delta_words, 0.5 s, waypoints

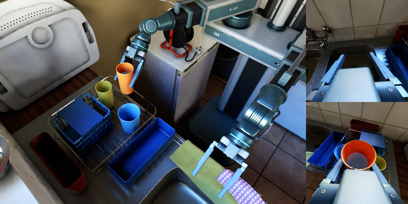R -111 643 583, -40 60 -69, -87 -1 50, 63. L 167 631 180, -56 55 -62, -74 0 68, 80. Camera 1740, 1 80 60, 100 -1 0

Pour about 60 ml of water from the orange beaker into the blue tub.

R up 10 near 1 tipaway 1 tipright 1 close 10 L up 10 tipaway 0
